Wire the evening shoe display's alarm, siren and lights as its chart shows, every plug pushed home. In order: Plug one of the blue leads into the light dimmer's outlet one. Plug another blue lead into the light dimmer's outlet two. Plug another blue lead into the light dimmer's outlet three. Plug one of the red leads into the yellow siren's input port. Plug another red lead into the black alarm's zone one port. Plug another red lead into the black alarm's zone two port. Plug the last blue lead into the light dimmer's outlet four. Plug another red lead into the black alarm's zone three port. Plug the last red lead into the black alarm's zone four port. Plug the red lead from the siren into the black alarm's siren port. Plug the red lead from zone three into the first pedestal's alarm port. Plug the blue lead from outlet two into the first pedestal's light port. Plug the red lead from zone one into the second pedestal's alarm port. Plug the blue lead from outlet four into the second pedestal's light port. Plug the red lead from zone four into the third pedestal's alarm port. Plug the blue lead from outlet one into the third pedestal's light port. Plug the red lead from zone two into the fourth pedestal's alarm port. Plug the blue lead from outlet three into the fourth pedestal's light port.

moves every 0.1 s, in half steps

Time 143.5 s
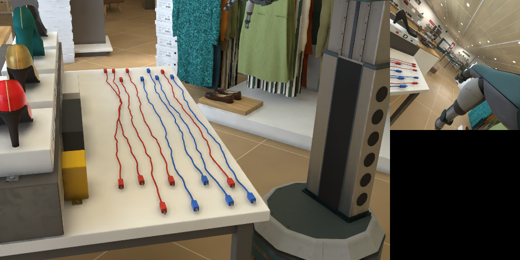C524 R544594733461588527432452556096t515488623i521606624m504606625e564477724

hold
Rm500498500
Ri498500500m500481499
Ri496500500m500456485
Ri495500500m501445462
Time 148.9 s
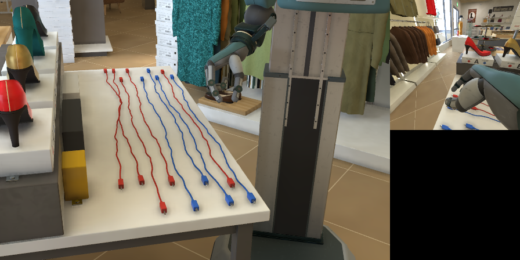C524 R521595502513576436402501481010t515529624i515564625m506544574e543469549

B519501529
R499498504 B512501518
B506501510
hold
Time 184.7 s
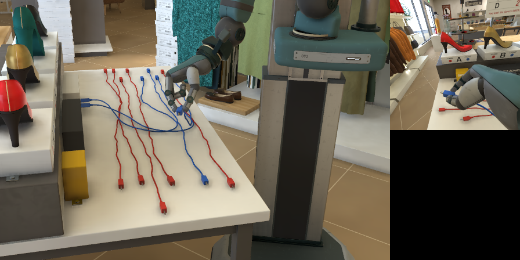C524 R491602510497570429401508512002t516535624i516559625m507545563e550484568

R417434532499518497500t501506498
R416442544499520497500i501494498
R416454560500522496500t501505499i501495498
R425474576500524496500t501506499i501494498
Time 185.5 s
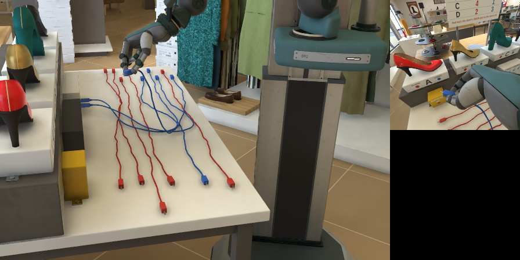C524 R461590538478570432411515544002t516535624i516558625m507545563e548481583

R467540605499524497500t501514495i502486495
R472544605499524497500
R474544606497526497500
R472542605497526497500
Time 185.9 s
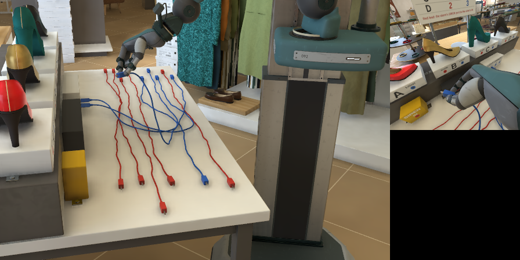C524 R454599560468569435422519559001t516536624i516558625m507545563e540484588

R472542605499524497500
R472542605498524495500
R472542605497524497500
R474542606497524497500
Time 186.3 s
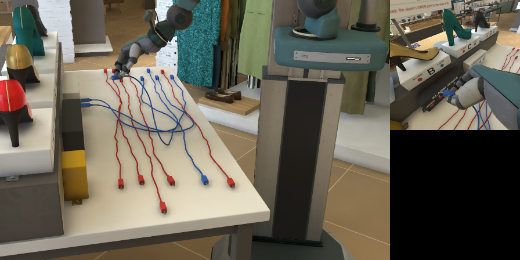C524 R448608582458569441434522572001t516536624i516558625m507545563e532490596

R474542606497524497500
R472542605497524497500
R472542605498522499500
R474540606498522499500
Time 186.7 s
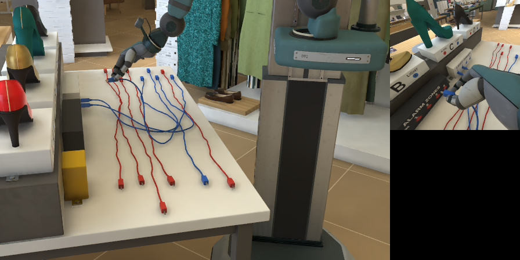C524 R441617603450569447448525582001t516536624i516558625m507545563e524498605

R474540604497522497500
R474542604497522497500
R474542604498520499500
R474540606498520499500
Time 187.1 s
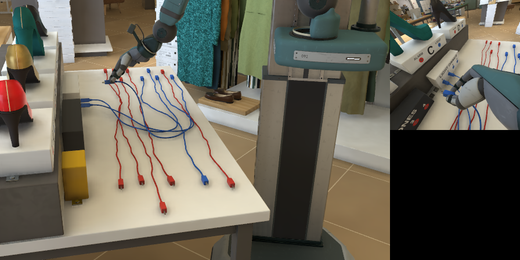C524 R435626625443568454462528588001t516536624i516558625m507545563e519507615

R474540604498518499500
R471542602498518499500
R468546599498516499500
R461548594498514499500
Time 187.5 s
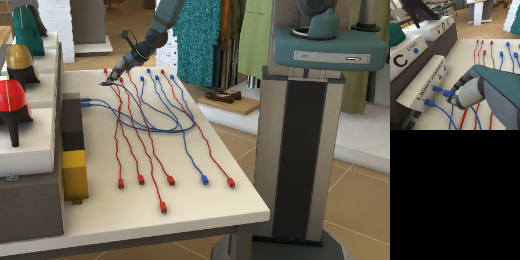C524 R428636647439568460474531592001t516536624i516558625m507545563e515519625

R454550585498512499500
R450546556498508499500
R451538526
R461526506500500500500
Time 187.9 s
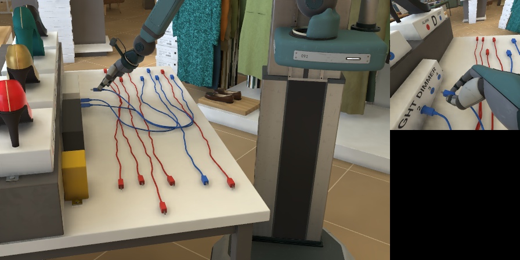C524 R417646659437568462480533592001t516536624i516558625m507545563e511536630

R473518498500498500500
R484510498t501511497i502488496
R492504499t500506499i501493498
R496502499t500504499i501495498
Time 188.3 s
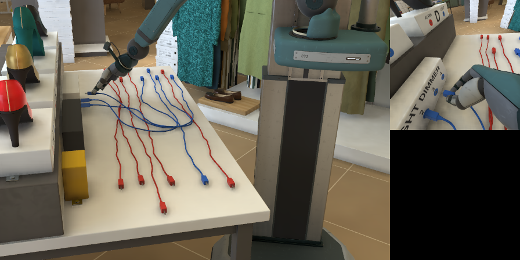C524 R413649658437568462479533592002t516535624i516558625m507545563e510541630

hold
Rt501506498
Rt501507498i501494498
hold
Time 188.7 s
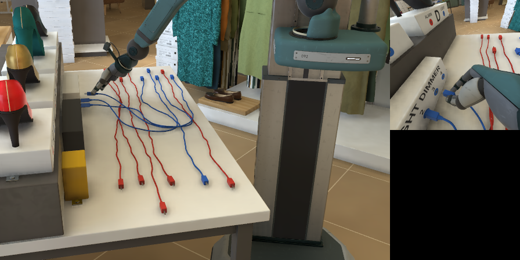C524 R412649658437568462479533592002t516535624i516558624m507545563e510541630

R498502499504496500500
R494506498507492498500
R493506497505492498500
R492502499505494498500
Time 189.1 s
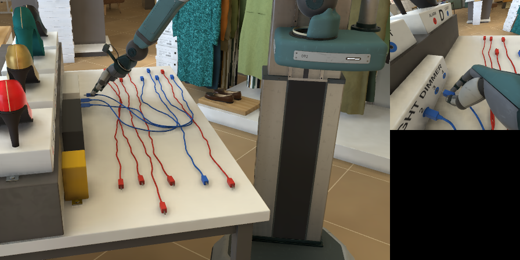C524 R412650658440570461475530592002t517535624i516558624m507545563e509543629

R492500499
R490500498
R488500497498500499500
R491500496
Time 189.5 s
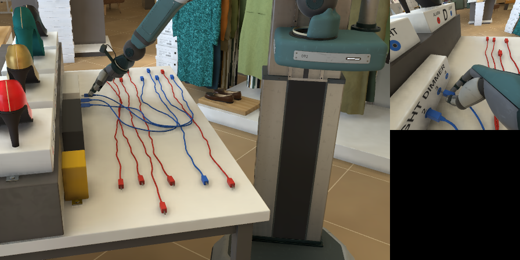C524 R409650657441571461474529592002t517535624i516558624m507545563e509545629

R493498497498502499500
R493498497496502499500
hold
Rt501507498i501493498
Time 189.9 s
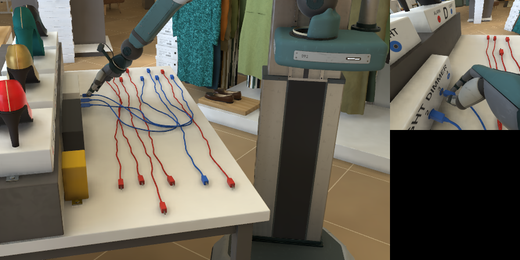C524 R408650657441570460475531592002t516535624i516558624m507545563e509545629

Rt501509497i501492497
Rt501511497i502490497
Rt501515495i502486495
R494498498498502499500t503523491i504478491
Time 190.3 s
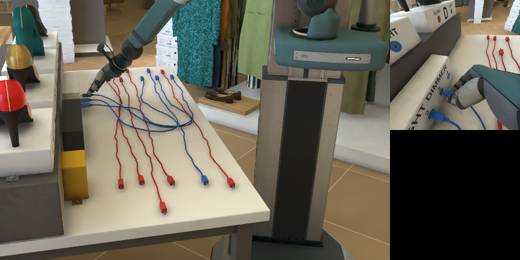C524 R408650657441570460475531592001t516536624i516558625m507545563e509545629

R491498496494504498500t503527488i505474488
R487498495493506497500
R485498494491506494500
R484500492491506494500i505474487
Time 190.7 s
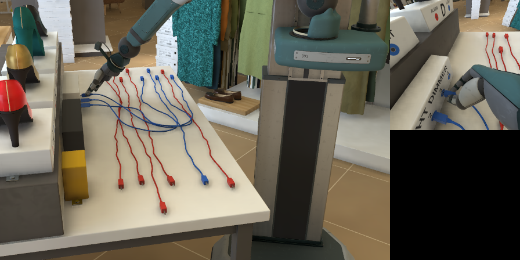C524 R407649657442570459480537591000t514537623i516558625m507545563e509547628

R482500491493504497500t505526488
R482500491496502499500
R482500491498502499500
R488498493496502499500
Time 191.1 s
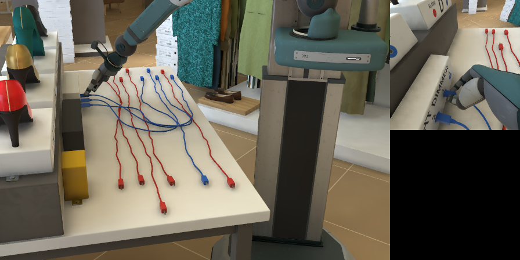C524 R406650656442570458484541590000t514537623i516559625m507545563e508548628

R488498491496502499500t507525489
R488498493503496503500
R489498496510490508500
R493498497512490509500
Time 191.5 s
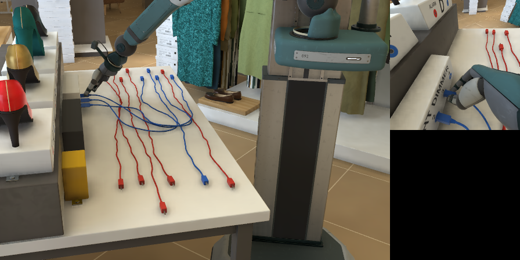C524 R406650656442570458482539590000t514537623i516559625m507545563e508548628

R498498499510492508500
R502500501510492506500
R504498501510492506500
R504498501
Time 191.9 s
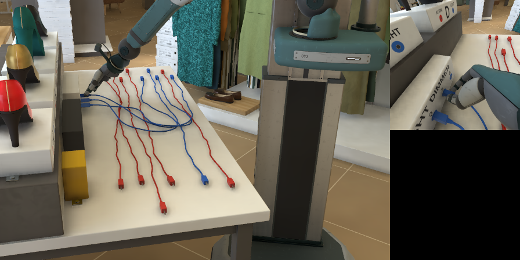C524 R406650656441570460475531592000t517537623i516558625m507545563e509547628

Rt503523490i504476489
Rt503525489i505473487
hold
Rt502520492i503479491
R500498500t501507498i502493498
R498498499t500499500i499501500
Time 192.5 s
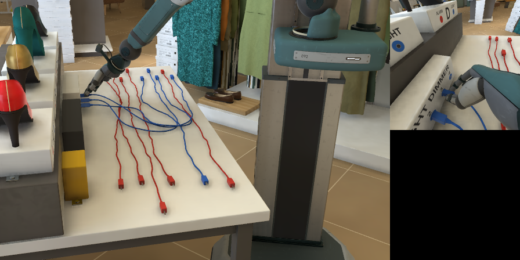C524 R407650657441570460474531592001t518536624i520559625m507545563e509547629

Rt499497500i497503500
R500496500t500497500i499504500
R510486506500502500500i499503500
R525472512t500497500i499501500m500500501
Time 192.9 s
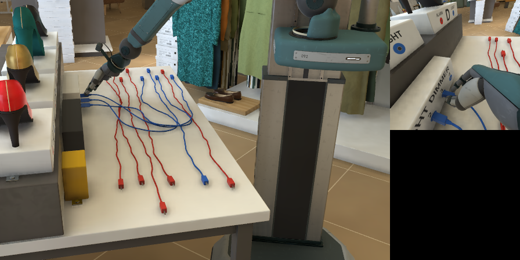C524 R407648657441570460475530592006t517533624i517563625m507545563e509545629

R540458503t499497500i499501500m500499505
R548454482503498499500i499501500m500499504
R548468448503490499500t498498500m500499507
R546484417505484498500m499500504
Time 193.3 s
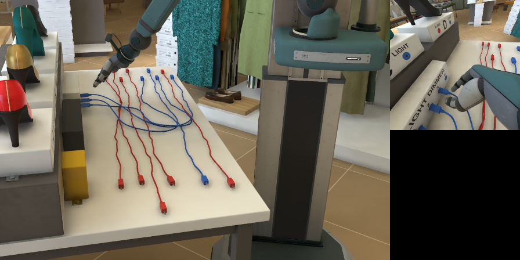C524 R417640653442571460473529592009t516530624i515564625m507544568e512530627

R543496401505480498500i500501500m499501504
R541500396505478498500m500500502
R540502393505478498500m500500502
R538500392505476498500m500500502
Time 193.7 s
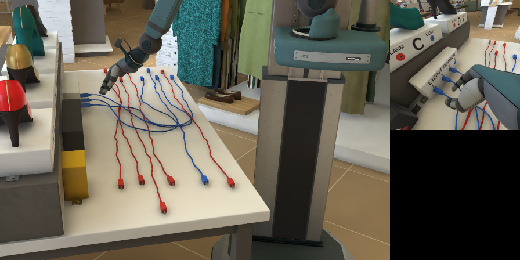C524 R426640632449574455459525588011t515529624i515565625m506544572e512521619

R538500392507476498500m500500502
R538502392507474498500
R537502394507474498500m500500501
R537502394507474498500
